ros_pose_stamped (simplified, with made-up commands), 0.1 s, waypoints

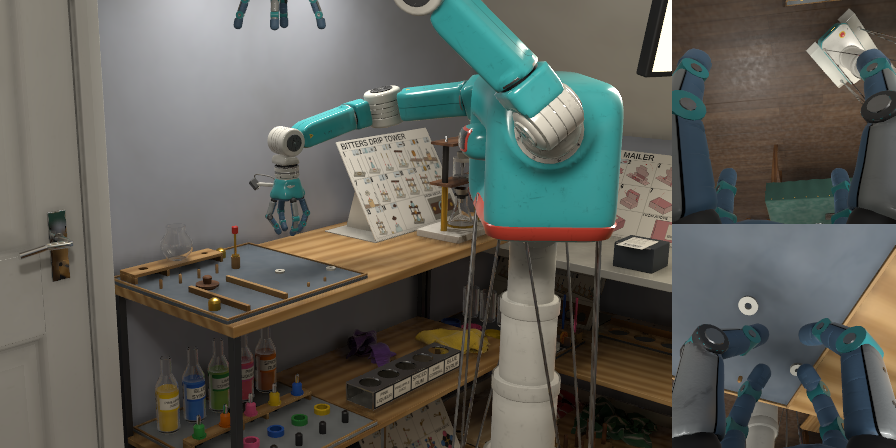R 547 -262 968, -2 0 -100, -88 -47 2, 36, tips 0 -25 123, 24 0 123, 0 25 123, -25 0 123. L 504 240 1465, 0 0 -100, 0 -100 0, 126, tips 0 73 123, 73 0 123, 0 -73 123, -73 0 123. Base. Camera 319 1828 1493, 5 -97 -24, -100 -5 0
right_pose: {position: {x: 0.5472, y: -0.2623, z: 0.9680}, orientation: {x: 0.859, y: -0.512, z: -0.007, w: 0.005}}
right_gripper: {position: 0.0363}
right_thumb: {thumb_x: 0.0000, thumb_y: -0.0248, thumb_z: 0.1231}
right_index: {index_x: 0.0243, index_y: 0.0000, index_z: 0.1230}
right_middle: {middle_x: 0.0000, middle_y: 0.0249, middle_z: 0.1232}
right_ring: {ring_x: -0.0248, ring_y: 0.0000, ring_z: 0.1232}
left_pose: {position: {x: 0.5040, y: 0.2399, z: 1.4653}, orientation: {x: 1.000, y: 0.001, z: -0.001, w: 0.001}}
left_gripper: {position: 0.1261}
left_thumb: {thumb_x: 0.0000, thumb_y: 0.0727, thumb_z: 0.1231}
left_index: {index_x: 0.0728, index_y: 0.0000, index_z: 0.1231}
left_middle: {middle_x: 0.0000, middle_y: -0.0727, middle_z: 0.1231}
left_ring: {ring_x: -0.0728, ring_y: 0.0000, ring_z: 0.1231}
base: {forward: 0.0000, left: 0.0000, turn_left: 0.000}

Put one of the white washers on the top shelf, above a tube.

right_pose: {position: {x: 0.5617, y: -0.2325, z: 0.9454}, orientation: {x: 0.859, y: -0.512, z: -0.005, w: 0.004}}
right_thumb: {thumb_x: 0.0000, thumb_y: -0.0246, thumb_z: 0.1231}
right_index: {index_x: 0.0245, index_y: 0.0000, index_z: 0.1231}
right_middle: {middle_x: 0.0000, middle_y: 0.0252, middle_z: 0.1233}
right_ring: {ring_x: -0.0251, ring_y: 0.0000, ring_z: 0.1233}
left_pose: {position: {x: 0.5040, y: 0.2399, z: 1.4653}, orientation: {x: 1.000, y: 0.000, z: 0.000, w: 0.000}}
left_middle: {middle_x: 0.0000, middle_y: -0.0728, middle_z: 0.1231}
base: {forward: -0.0001, left: 0.0000, turn_left: -0.001}
